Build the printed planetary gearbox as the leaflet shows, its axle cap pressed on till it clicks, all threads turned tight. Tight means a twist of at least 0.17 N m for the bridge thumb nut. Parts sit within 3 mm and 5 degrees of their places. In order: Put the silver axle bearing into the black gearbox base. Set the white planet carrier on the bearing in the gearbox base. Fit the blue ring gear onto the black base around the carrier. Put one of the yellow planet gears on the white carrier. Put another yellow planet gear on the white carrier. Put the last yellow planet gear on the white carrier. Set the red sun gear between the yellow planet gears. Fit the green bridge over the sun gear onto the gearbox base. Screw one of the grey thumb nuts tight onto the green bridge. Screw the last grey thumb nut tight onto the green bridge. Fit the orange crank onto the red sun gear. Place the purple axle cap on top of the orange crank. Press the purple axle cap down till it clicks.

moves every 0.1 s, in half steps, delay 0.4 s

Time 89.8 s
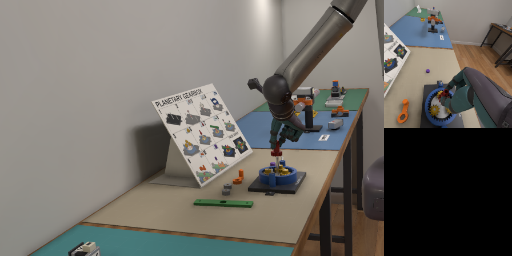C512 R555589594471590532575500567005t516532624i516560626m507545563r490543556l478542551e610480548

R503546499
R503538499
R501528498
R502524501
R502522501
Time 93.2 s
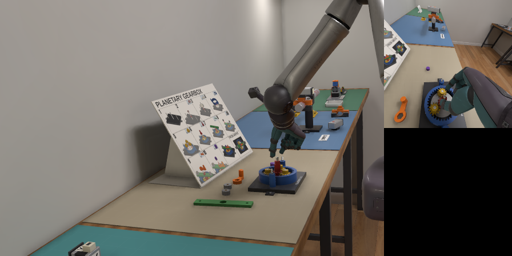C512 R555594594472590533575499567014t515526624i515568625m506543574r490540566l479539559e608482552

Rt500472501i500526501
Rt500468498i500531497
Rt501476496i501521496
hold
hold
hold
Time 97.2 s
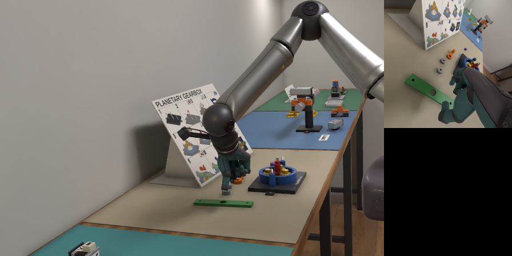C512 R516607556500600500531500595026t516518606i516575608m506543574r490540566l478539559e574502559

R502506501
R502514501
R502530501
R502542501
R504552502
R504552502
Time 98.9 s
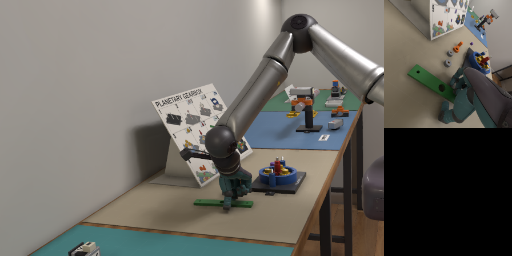C512 R517619556500600500532500595026t516518606i516575607m506543574r490540566l478539559e568509561

Rt500499500i501496500
Rt499496500i500496500
Ri500496500
Ri500496500
Ri500496500
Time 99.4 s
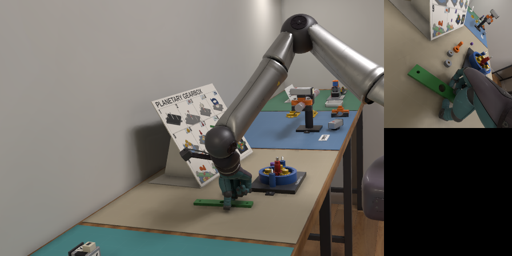C512 R517620556500600500532500595017t517523606i518568607m506543574r490540566l478539559e568509561

Ri500496500
Ri500495500
Rt500502500i500499500r500500499
Rt500505499i500498498m500500497r500500497l501500498
R503496499
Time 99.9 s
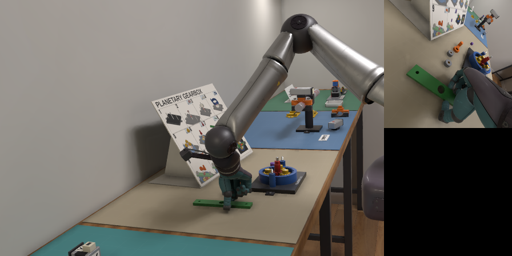C512 R517619556500600500532500595019t516519606i518562608m506543574r490540566l478539559e568509561

R502490501t501504499i501496498m500500497r500500497l501500497
R502484501m500500497r500500497
R502478501t500502499m500500497r500500497l500500498
R503474499m500500497r500500497l500500498
R503470499
R503470499m500500497r500501498l500501498
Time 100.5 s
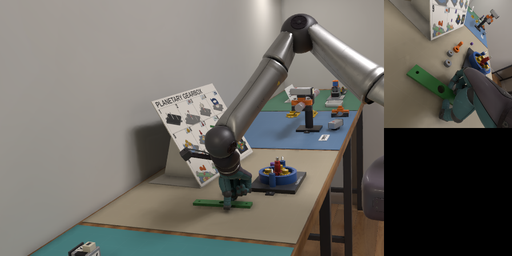C512 R517619556500600500532500595016t517522607i518563608m506543571r490540563l479539557e569508561

R502468501
R502474501
R502482501m500501498r499501499l500501499
hold
hold
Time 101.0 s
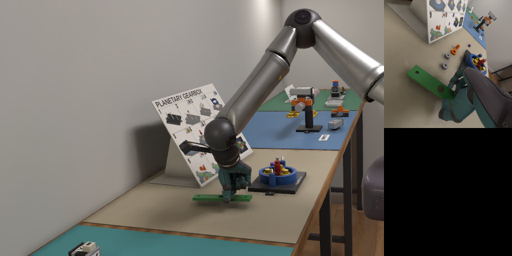C512 R517614556500600500532500595016t517522607i518563608m506544566r491540559l479540554e571505560

hold
R506480505502496501500
R513460510504492502500
R528444526514478502500
R544440540523466504500e565442483
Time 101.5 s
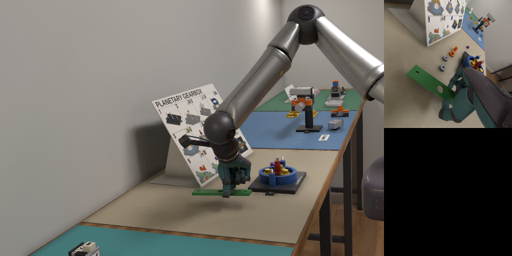C512 R517611556500600500532500595017t517522607i518563608m506545564r490541558l478541553e572504559

R554448551531452503500
R558458555534446502500
R558470557531440499500
R558478557524438496500
R556482556515434491500
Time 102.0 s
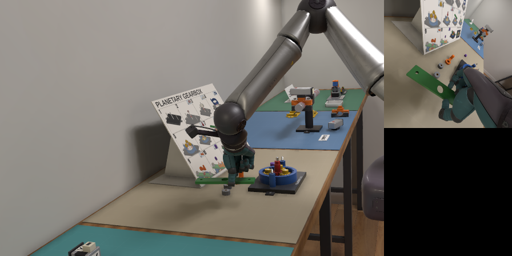C512 R522602562498599510516491598017t517522607i518563608m506545564r490541558l478541553e582495557

R558484557506434487500
R555486558499434484500
R555488558492434483500e609460464
R553490557485434484500
R555492558480436486500
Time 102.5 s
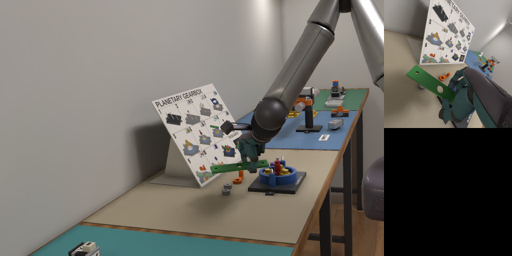C512 R532597575493597523473476593017t517522607i518563608m506545564r490541558l478541553e599484552

R554492560477436487500
R555492562476436489500
R556492565477436492500
R560494567478436495500
R556502561484446497500
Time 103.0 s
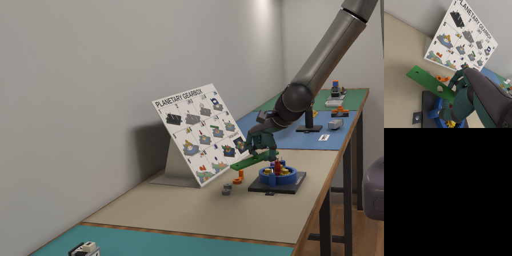C512 R543596586496599511432489573017t517522607i518563608m506545564r490541558l478541553e617478545

R550512549490458498500
R532512530494474499500
R518508513
hold
hold
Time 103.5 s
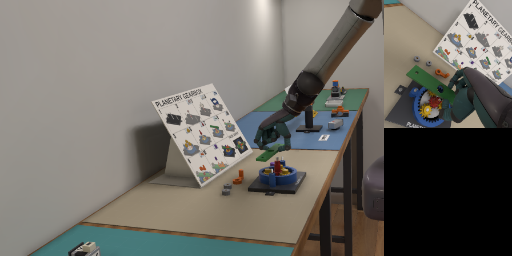C512 R554596599499600497409500541017t517522607i518563608m506545564r490541558l478541553e620479547

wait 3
R499498497
hold
R499498497
hold
hold
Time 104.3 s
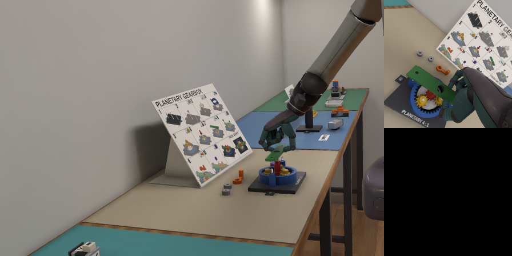C512 R556597600499600496407501535017t517522607i518563608m506545564r490541558l478541553e621480550

R501500498502500501500
R501504498
R501510498502502501500
R503516499
R503520499
R503522499t498502499r500501499
R501522498
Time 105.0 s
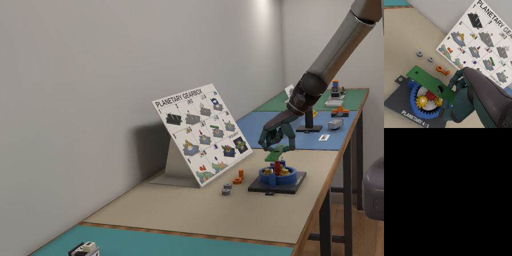C512 R556597600499600496407500535017t517522607i518563608m506545564r490541558l478541553e622481550

R501522498
R501522498
R501522498
R500520500
R501520498
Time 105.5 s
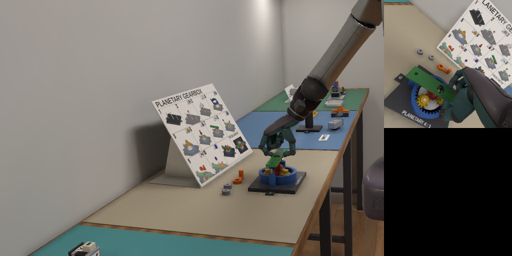C512 R556601600499600497407500536017t516522607i518563608m506545564r490542557l478541553e623483554

R501518498
hold
hold
hold
R503492499e493494490
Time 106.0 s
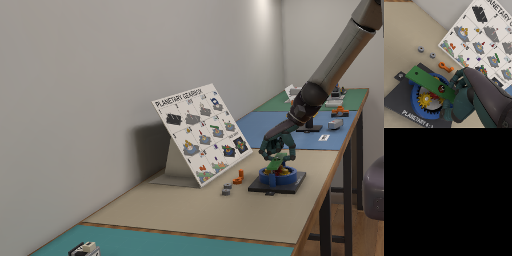C512 R556605600499600497407500536016t515523606i518563607m506545564r490542557l478541552e624485558

R503476499e487482475
R501462498e482474461
R499452497
R501462498t501501499
hold
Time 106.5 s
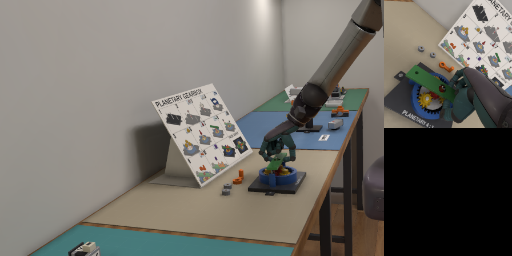C512 R556604600499600497407500536016t515523606i518563607m506545564r490542557l478541552e623484557

hold
hold
hold
hold
hold
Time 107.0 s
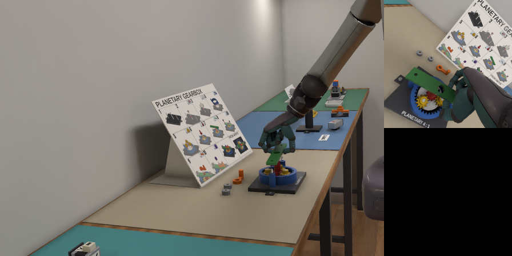C512 R556598600499600497407500536016t516522606i518563608m506545564r490542557l478541552e621481551

R503498499
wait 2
R503502499499506506500
R504504500499510511500
R504512500499512511500
R503516499
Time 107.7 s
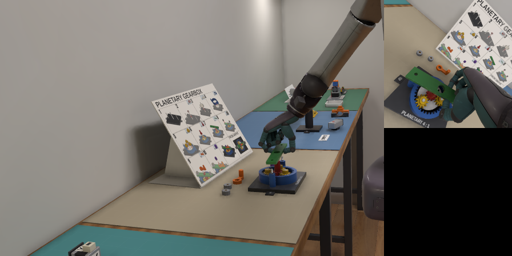C512 R556598600499600497407500536016t516522606i518563608m506545564r490542557l478541552e621481551

R501520498
R501522498
R501522498
R500522500
R501522498
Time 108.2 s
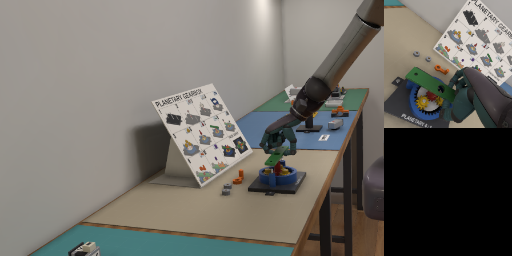C512 R556600601494600497409496541016t516522606i518563608m506545564r490542557l478541552e627483554

R500522500
R501520498
R501522498
hold
Rt500502500
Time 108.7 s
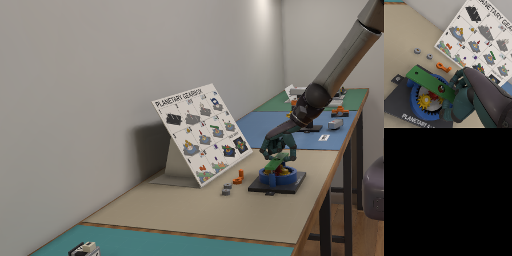C512 R556605601494600497409496542016t516522606i518562607m506545564r490542557l478541552e629487559

Rt501503500i500498500m500500501
hold
R503502499t501503500i500498501
Ri500497500
Rt500502500
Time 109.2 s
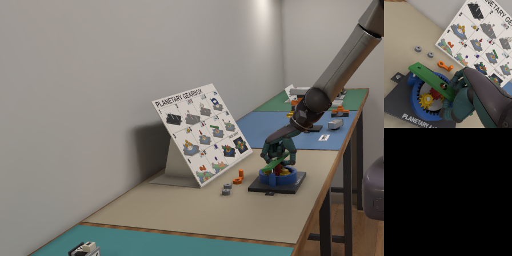C512 R556607601494600497409496541012t516525606i519558606m506545563r490542557l478541552e630489562

R501498498t500503499i500497499
Ri500497499
Rt500502500
Rt500502500i500497499
Ri500497499
Rt500502500i500496500
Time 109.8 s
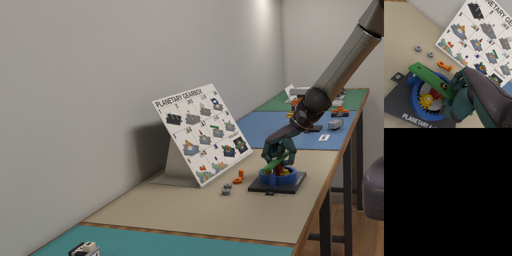C512 R556607601494600497409496541005t517530605i519555606m506545563r490542557l478541552e630489561

Ri501496499
Rt501502500
Rt501502500i501496499
Rt500502500
Rt500502500i500496499
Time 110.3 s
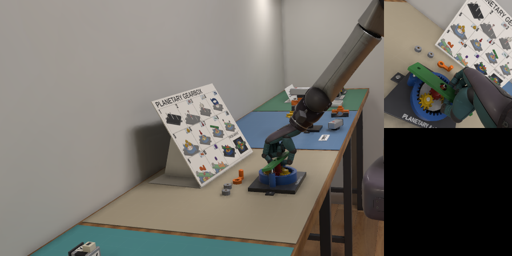C512 R556607601494600497409496542001t517532605i519552607m506545563r490542557l478541552e630489561

Rt500503499i500497498
Rt500503499i500496498
Rt500503499i501496498
Rt500503499
hold
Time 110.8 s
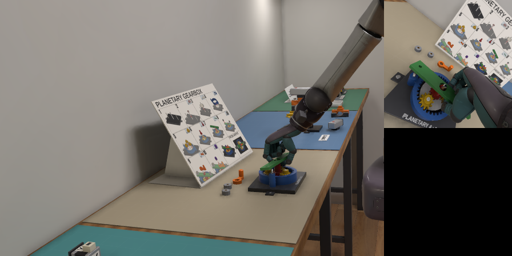C512 R556607601494600497409496542000t518535605i520548607m506545564r490542557l478541552e630489562

Rt500504499i500496498
Rt500501500i500499499m500500501r500500501
Rt499492502i498512501m500498504r500498503l500500502
Rt498484502i497526502m500497506r500498506l501498506
Rt497482501i496527501m500500505r500499504l500499504
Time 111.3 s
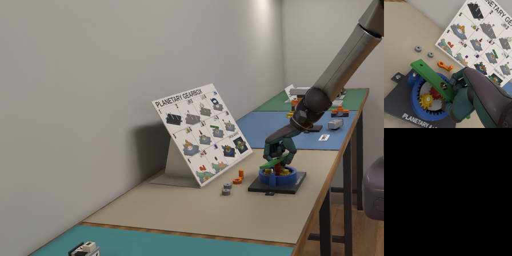C512 R556607601494600497409496542000t518536605i521547606m506545564r490542557l478541552e630489562

Ri496520499m500501507
Rt500494499i498509499r500500502l500500502
Ri499503500l501499503
Rt501499500r500500502
Rr500500502
